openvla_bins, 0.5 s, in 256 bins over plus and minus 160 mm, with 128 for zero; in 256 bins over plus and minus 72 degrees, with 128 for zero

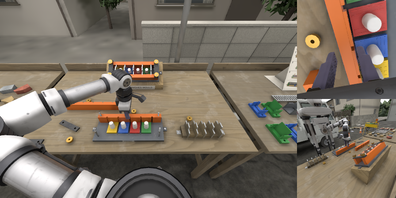R -108 78 620, -1 70 71, 0 71 -70, 34. Base. Head 0 45. Camera 572, 0 -71 -71

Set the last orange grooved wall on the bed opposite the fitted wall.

56 88 131 127 128 128 97 128 128 128 128 128
